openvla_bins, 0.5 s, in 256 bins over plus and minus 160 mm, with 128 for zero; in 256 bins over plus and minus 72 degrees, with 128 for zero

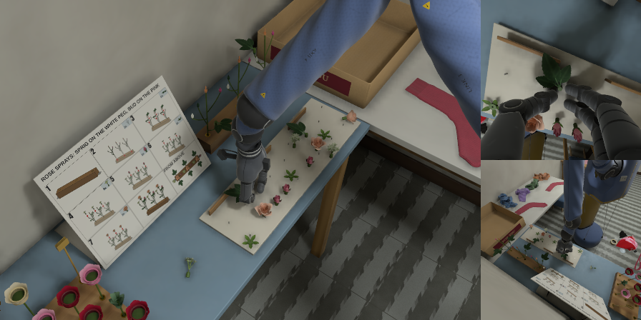R 34 85 1395, 6 61 79, 33 -76 56, 11, tips 0 -17 176, 15 17 178, -15 16 178. Base. Camera 1183, 0 -62 -78

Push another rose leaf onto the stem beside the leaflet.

128 130 130 128 128 128 12 128 131 129 128 124 128 128 125 128 128 128 128
